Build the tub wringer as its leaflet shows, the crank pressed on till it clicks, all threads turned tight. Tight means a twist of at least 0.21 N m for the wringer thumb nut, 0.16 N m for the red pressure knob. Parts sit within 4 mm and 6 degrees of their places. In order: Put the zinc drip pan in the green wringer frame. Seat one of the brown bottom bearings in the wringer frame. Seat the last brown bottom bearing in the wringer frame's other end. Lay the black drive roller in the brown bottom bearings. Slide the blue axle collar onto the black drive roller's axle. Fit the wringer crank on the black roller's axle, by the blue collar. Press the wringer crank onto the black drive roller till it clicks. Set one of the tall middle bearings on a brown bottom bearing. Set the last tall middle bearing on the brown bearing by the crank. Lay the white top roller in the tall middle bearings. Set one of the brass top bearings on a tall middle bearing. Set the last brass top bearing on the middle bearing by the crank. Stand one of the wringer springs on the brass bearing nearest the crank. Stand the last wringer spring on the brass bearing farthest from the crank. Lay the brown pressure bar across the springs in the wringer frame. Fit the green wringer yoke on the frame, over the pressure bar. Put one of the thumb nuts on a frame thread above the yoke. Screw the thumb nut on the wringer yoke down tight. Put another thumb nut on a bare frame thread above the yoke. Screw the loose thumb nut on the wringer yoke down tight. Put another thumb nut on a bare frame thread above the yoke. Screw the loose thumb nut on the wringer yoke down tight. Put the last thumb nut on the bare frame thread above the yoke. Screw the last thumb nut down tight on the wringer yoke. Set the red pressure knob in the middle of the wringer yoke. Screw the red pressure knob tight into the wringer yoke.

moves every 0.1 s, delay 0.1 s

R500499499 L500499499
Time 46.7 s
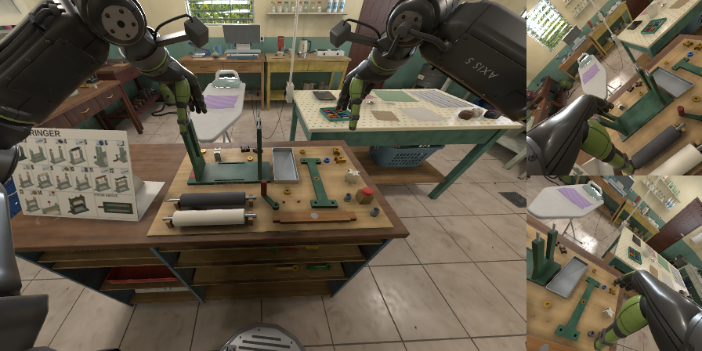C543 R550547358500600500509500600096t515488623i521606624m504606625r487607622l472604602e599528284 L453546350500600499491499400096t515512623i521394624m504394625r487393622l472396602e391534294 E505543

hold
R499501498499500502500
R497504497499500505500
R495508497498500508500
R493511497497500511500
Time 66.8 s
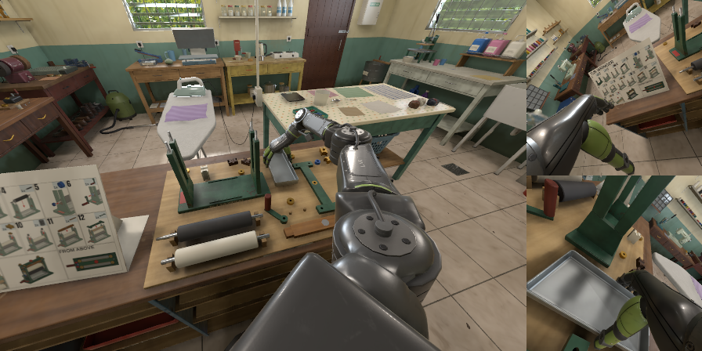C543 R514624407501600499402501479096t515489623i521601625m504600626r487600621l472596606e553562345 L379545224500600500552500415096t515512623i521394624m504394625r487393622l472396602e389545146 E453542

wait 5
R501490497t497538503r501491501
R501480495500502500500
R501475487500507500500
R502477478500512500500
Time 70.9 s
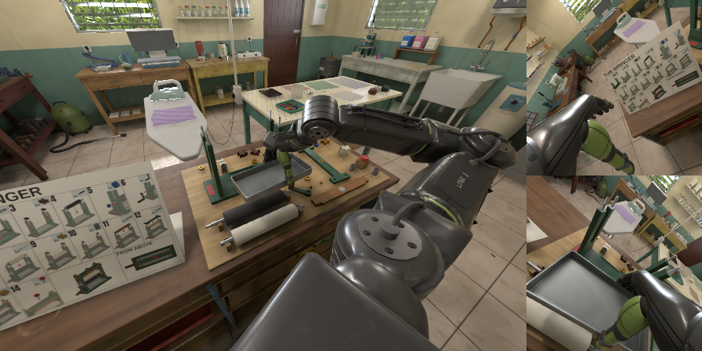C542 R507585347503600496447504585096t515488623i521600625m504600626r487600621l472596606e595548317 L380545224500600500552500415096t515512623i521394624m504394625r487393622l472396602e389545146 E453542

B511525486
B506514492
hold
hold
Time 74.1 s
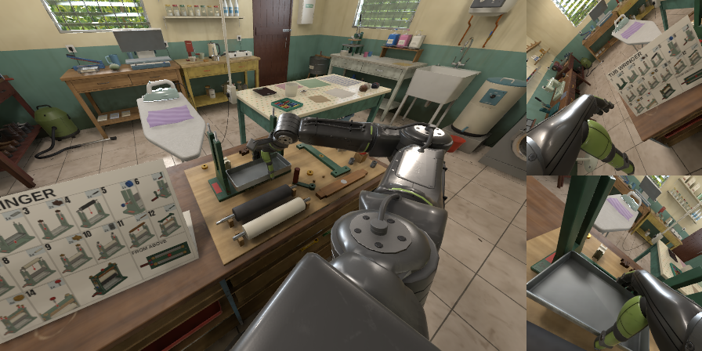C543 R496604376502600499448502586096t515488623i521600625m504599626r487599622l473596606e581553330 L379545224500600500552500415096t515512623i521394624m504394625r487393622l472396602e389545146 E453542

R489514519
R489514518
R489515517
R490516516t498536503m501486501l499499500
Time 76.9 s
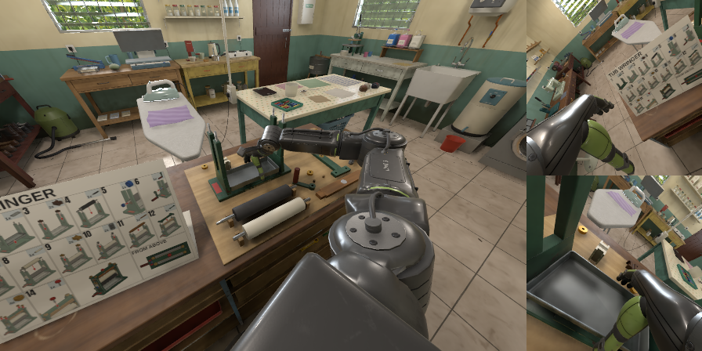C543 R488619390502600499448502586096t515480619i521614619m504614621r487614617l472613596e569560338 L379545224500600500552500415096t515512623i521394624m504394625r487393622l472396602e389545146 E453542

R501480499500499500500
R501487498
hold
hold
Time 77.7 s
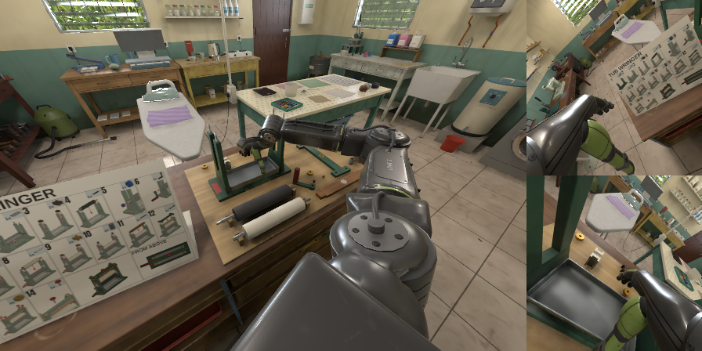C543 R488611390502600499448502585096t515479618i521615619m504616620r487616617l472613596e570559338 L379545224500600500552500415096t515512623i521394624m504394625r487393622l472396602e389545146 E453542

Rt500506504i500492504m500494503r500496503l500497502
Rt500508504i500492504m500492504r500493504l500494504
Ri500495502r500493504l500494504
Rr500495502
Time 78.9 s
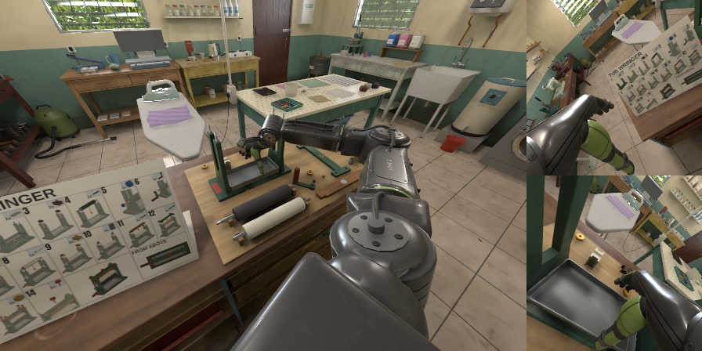C543 R488611391502600499448502585096t515488623i521604625m504606625r487607621l472604602e570559338 L379545224500600500552500415096t515512623i521394624m504394625r487393622l472396602e389545146 E453542

R487491535504497494500t500515501m500487500r500488500e471501514
R485491544506497493500t500511500i500493499m500489500r500488500l500494503
R483496548507496492500t500510500i500493499m500488500r500488500l501491503
R483501549507495492500t500512500i500490500m500488500r500488500l501489502
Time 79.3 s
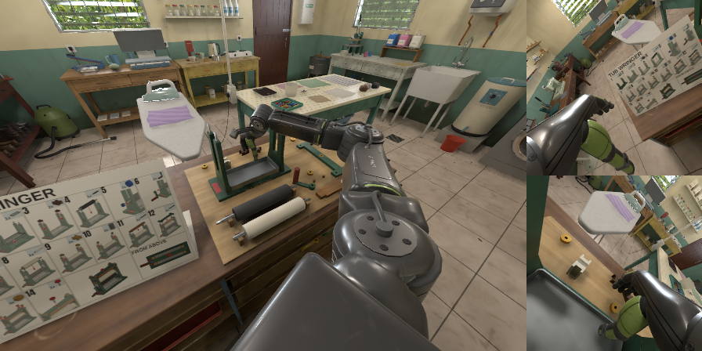C543 R482608407511599505444502583069t515506625i521591626m504591625r487590621l472595607e558559343 L379545224500600500552500415096t515512623i521394624m504394625r487393622l472396602e389545146 E453542

R484509548507495492500t500505500i500489500m500488500r500489500l500489501
R485514545508496492500t500503500i500490500m500495500r500495500
R488514537507497493500t500502500i500496500m500496500r500496500l500494500
R491511527505497495500i500497500
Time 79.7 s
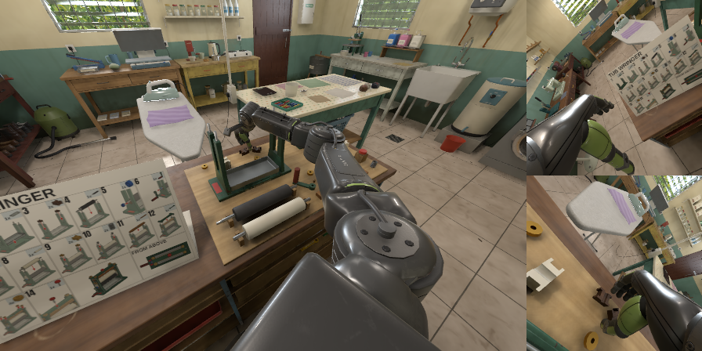C543 R476613428522596515438502579049t515514625i521578626m504578626r487579621l472582609e537562348 L380545224500600500552500415096t515512623i521394624m504394625r487393622l472396602e389545145 E453542

R496506514t500499500m500499500
Rt500504499i500496499m500498499
Rt500502500i500499500m500499500
R502499499501500500500
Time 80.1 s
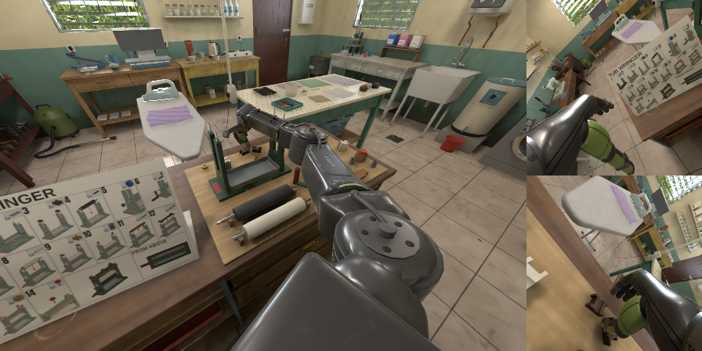C543 R474615433525595518437502578043t515517624i521575625m504576625r487577621l473579609e526563348 L380545224500600500552500415096t515512623i521394624m504394625r487393622l472396602e390545145 E453542

hold
R500501499
R500508499
R500516499
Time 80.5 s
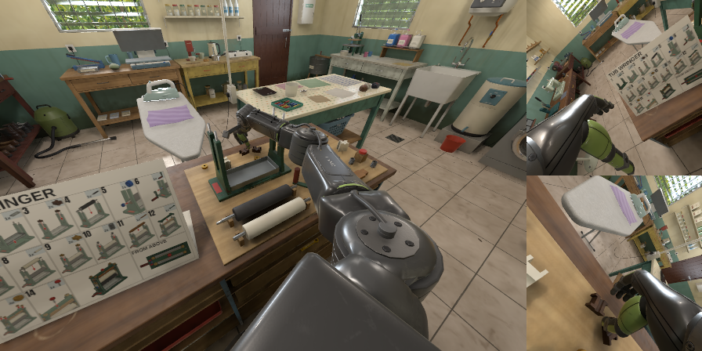C543 R474616433525595519437501578043t515518625i521576626m504576625r487577621l473579609e526564348 L380545224500600500552500415096t515512623i521394624m504394625r487393622l472396602e389545145 E453542

R501520499
R501519499501500500500
R501512499
hold
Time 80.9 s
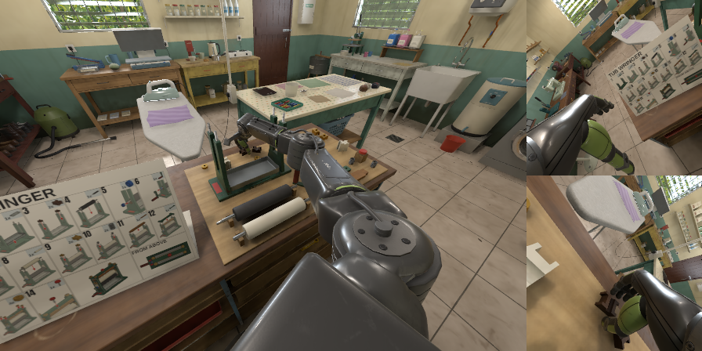C543 R474624433525595519437501578043t515518625i521576626m504576625r487577621l473579609e525567347 L380545224500600500552500415096t515512623i521394624m504394625r487393622l472396602e389545145 E453542

R501499499
Rt500507500i500493500m500494500r500494500l499493500
Rt500513500i500487500m500488500r500488500l499487500
Rt500504500i500496500m500497500r500493500l500493500
Rt501512497i500494498m500497499r500493500l500494500
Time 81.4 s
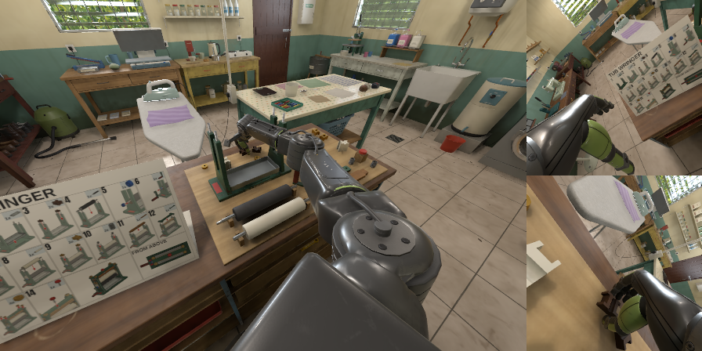C543 R474624433525595519437501578032t515523625i521570626m504570626r487571622l472572609e525568347 L380545224500600500552500415096t515512623i521394624m504394625r487393622l472396602e389545145 E453542

Rt502520493i500488496m500496498
Rt503529489i499483495m500492497
Rt503530487i499479493m500490496
Rt503525490i499481494
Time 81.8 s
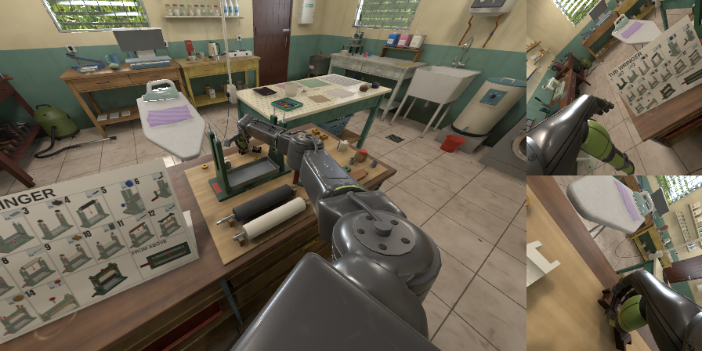C543 R474624433525595519437501578022t516532623i521569625m504569625r487564622l472566609e525568347 L380545224500600500552500415096t515512623i521394624m504394625r487393622l472396602e389545145 E453542

Rt502518493i500483495m500491497r500498500l500498500
Rt501518494
Rt501517494i500484496m500492498
Rt501519493i500483495
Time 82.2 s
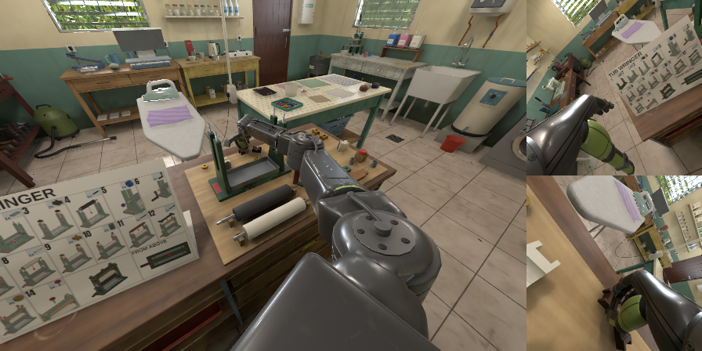C543 R474624433525595519437501578022t516532623i521569625m504569625r487563622l472564609e525568347 L380545224500600500552500415096t515512623i521394624m504394625r487393622l472396602e389545145 E453542

Rt501522492i500482495m501491497
Rt502525491i500480494m501489497r500499500l500499500
Rt502524491i499480494
Rt502523491
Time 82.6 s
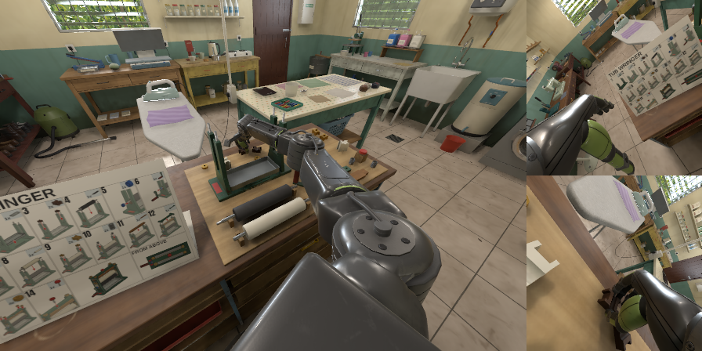C543 R474624433525595519437501578021t515532623i522569626m504569626r487562622l472564609e525568347 L380545224500600500552500415096t515512623i521394624m504394625r487393622l472396602e389545145 E453542

Rt501521492i499481494
Rt501520493i500483495m500490496
Rt501519494
Rt501518494i499484496m500491497
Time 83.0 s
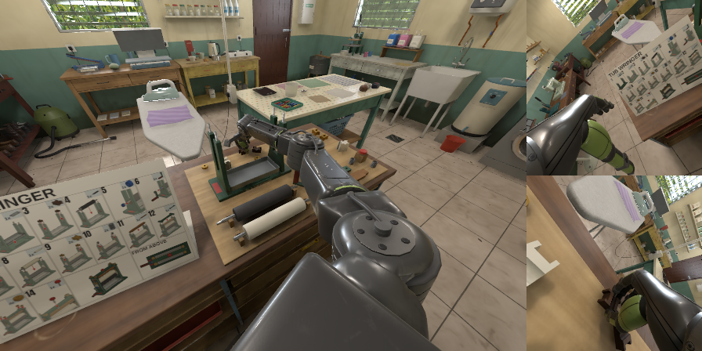C543 R474624433525595519437501578022t515532623i521569626m504568626r487561622l472563609e525568347 L380545224500600500552500415096t515512623i521394624m504394625r487393622l472396602e389545145 E453542

Rt501518494
Rt501518494i499485496
Rt501517494m500492497
Ri500486496
Rt501516495
hold
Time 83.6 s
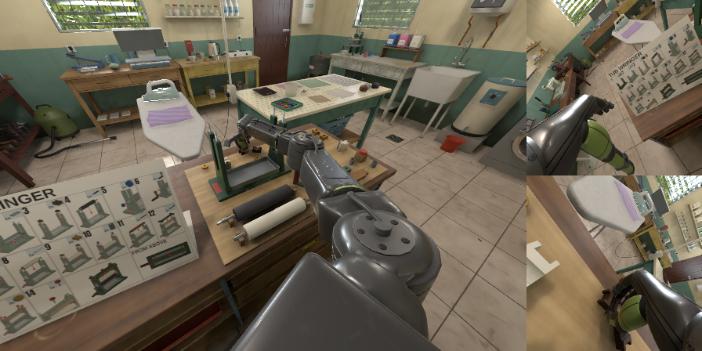C543 R474624433525595519437501578022t515531624i521568626m504568625r487561622l472563609e525568347 L380545224500600500552500415096t515512623i521394624m504394625r487393622l472396602e389545145 E453542

hold
R501492498
R501482497500499500500
R499469490499494502500t500516495i500487496m501493498e516487503
R496461481498486504500t500511497i500491498m501495499e528484502
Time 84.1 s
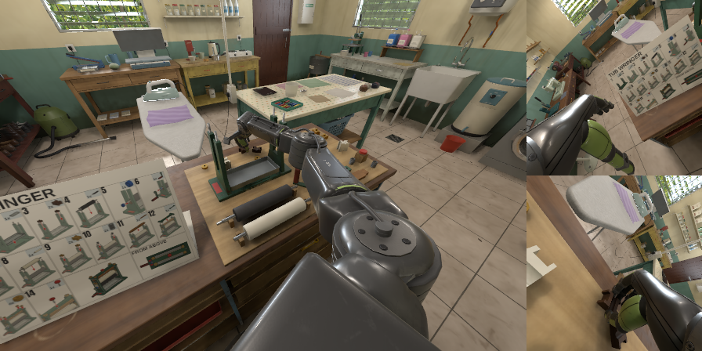C543 R474620432524595519436501577022t515530624i521567626m504567625r487561622l472563609e527567347 L380545224500600500552500415096t515512623i521394624m504394625r487393622l472396602e389545145 E453542

R495458474498481505500t500513496i500490497
R495456471497479506500t501516495i499489497m500494498
R494455470497477507500t502518495i499488497m500493498
R493454470497476507500t502518494m500493497
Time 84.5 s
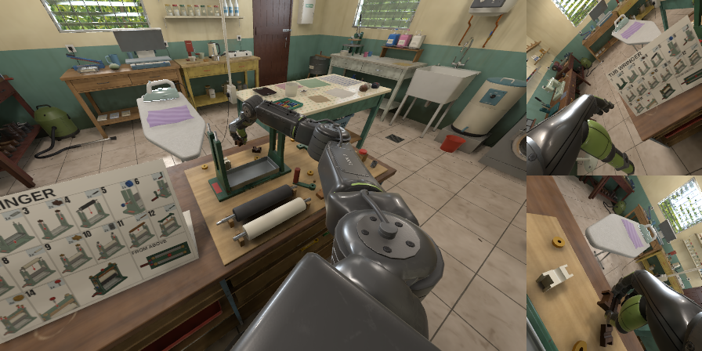C543 R471603422511597521417498556022t514530624i521567625m504568625r487561622l472563609e539561348 L380545224500600500552500415096t515512623i521394624m504394625r487393622l472396602e389545145 E453542

R493455470498476505500
R493455470499476504500t502517495
R492454469500475503500
R492454469501474501500
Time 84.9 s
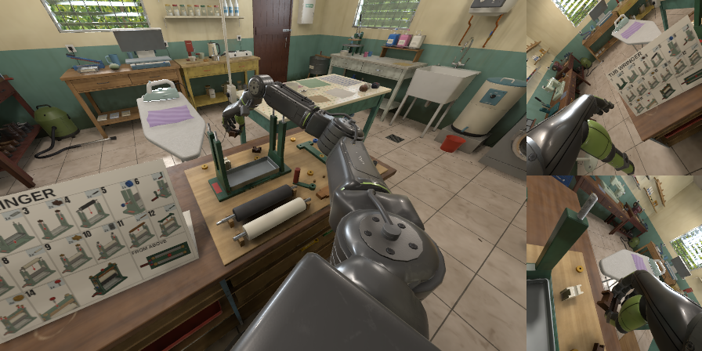C543 R468584410497598521403492524022t514530624i521567626m504567625r487561622l472563609e546557347 L380545224500600500552500415096t515512623i521394624m504394625r487393622l472396602e389545145 E453542

R492454468503473499500e491483502 Le500500500
R492455468504473498500
R492457467505473498500
R491459465505473498500
